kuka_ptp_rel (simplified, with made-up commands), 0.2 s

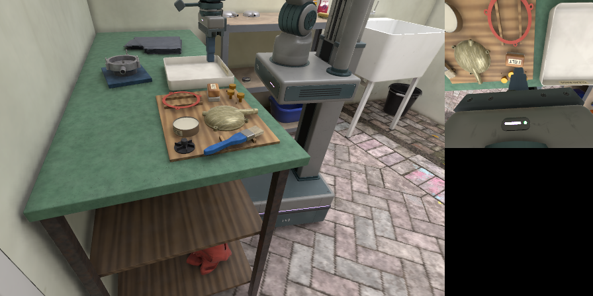R joints -28 14 1 121 -1 45 19, 414 193 962, 0 0 -100, 17 -98 0, 0. Torso joints 495. Base. Camera 507 970 1195, -14 -79 -60, -99 16 3

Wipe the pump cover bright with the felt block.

PTP_REL {A1 0.13, A2 0.05, A3 -0.04, A4 0.02, A5 0.01, A6 -0.05, A7 -0.18}
SET_base({forward 12.9, left 0.3, turn_left 3.02})
